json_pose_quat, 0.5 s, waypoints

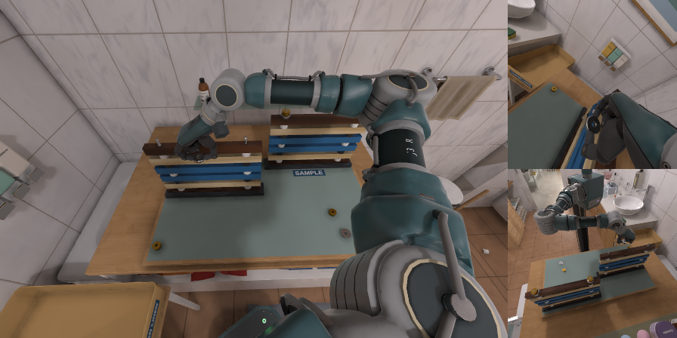R 514 -111 1123, 0 0 -100, 47 88 0, 17, tips 17 25 106, 17 69 108, 6 45 65, -10 41 58, -22 41 52. Base. Head -32 50. Camera 119 -46 1519, 55 -34 -76, -53 -85 0
{"arm": {"position": [0.514, -0.111, 1.123], "rotation": [0.002, 0.243, 0.970, -0.001], "gripper": 0.017, "thumb": [0.017, 0.025, 0.106], "index": [0.017, 0.069, 0.108], "middle": [0.006, 0.045, 0.065], "ring": [-0.010, 0.041, 0.058], "little": [-0.022, 0.041, 0.052]}, "base": [0.000, 0.000, 0.000], "head": [-0.559, 0.865]}

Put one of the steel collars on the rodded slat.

{"arm": {"position": [0.637, -0.037, 1.175], "rotation": [0.003, 0.260, 0.966, 0.002], "gripper": 0.002, "thumb": [0.017, 0.028, 0.105], "index": [0.018, 0.065, 0.106], "little": [-0.021, 0.040, 0.053]}}
